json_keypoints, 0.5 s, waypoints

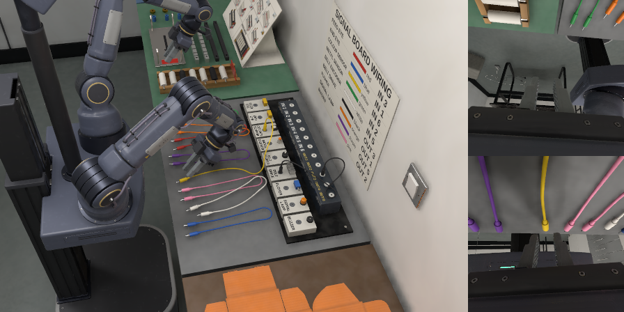R 329 -6 44, -68 -20 -71, 29 -96 0, 22. L 320 403 217, -56 0 -83, 1 -100 0, 22. Base. Camera 213 -1123 1328, 16 66 -73, 98 -21 3
{"right": {"points": [409.8, 18.8, 128.6, 322.6, 14.5, 43.6, 334.8, -26.0, 43.7]}, "left": {"points": [387.6, 404.0, 316.6, 320.0, 382.4, 217.5, 319.8, 424.5, 217.5]}, "base": [0.0, 0.0, 0.000]}

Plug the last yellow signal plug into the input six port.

{"right": {"points": [397.3, 15.0, 100.7, 309.9, 10.3, 15.9, 322.3, -30.2, 16.0]}, "left": {"points": [387.9, 404.0, 316.4, 320.3, 382.5, 217.4, 320.0, 424.5, 217.4]}, "base": [-0.1, -0.1, 0.000]}
